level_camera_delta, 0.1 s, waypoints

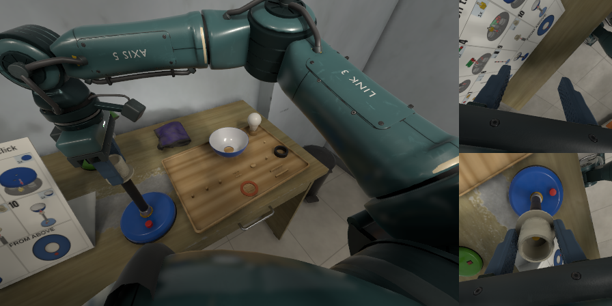R -231 278 233, 0 100 1, 33 1 -94, 47. L -465 200 111, -1 100 1, 80 1 -60, 64. Base. Head -22 45. Camera 500, 0 71 71, 100 0 0

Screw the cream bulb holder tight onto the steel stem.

R500500499500443500499 L500501500 B500500500 E501500
